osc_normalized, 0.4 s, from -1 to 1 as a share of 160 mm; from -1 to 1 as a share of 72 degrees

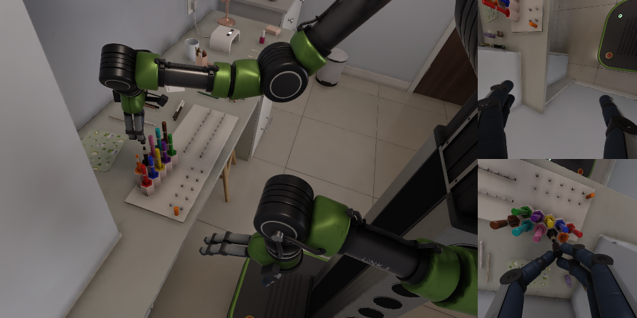R 614 -31 194, -5 12 -99, -36 93 12, 3, tips 0 -11 145, 12 12 147, -12 5 145. L 246 222 206, 47 0 -88, -88 0 -47, 126, tips 0 75 145, 12 -74 147, -12 -74 147. Base. Camera 230 463 785, 13 -65 -75, -95 -31 11

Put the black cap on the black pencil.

[0.003, -0.010, -0.077, 0.000, 0.000, 0.000, 1.00, 0.000, 0.000, 0.000, 0.000, 0.000, 0.000, 0.000, 0.000, 0.000, 0.000, 0.000, 0.000, 0.000, 0.000, 0.000, -1.00, 0.000, 0.000, 0.000, 0.000, 0.000, 0.000, 0.000, 0.000, 0.000, 0.000, 0.000, 0.000]
